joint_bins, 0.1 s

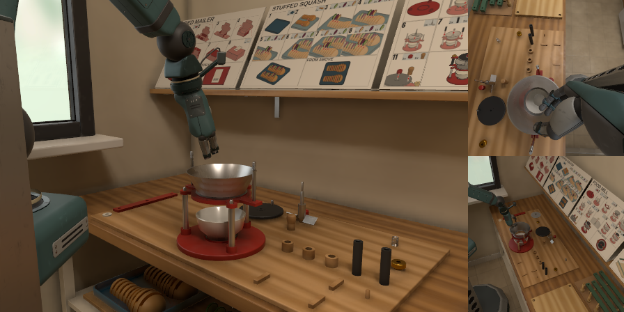R joints 40 0 128 36 129, 407 -266 247, 75 -1 -66, -64 -27 -72, 23, tips 15 27 124, 24 66 125, 7 66 125. Torso joints 650. Base. Camera -472 -366 382, 98 4 -18, 4 -100 0

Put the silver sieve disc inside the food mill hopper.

123 137 119 125 105 63 128 128 128 128 128 128 128 128 128 128 128 128 128
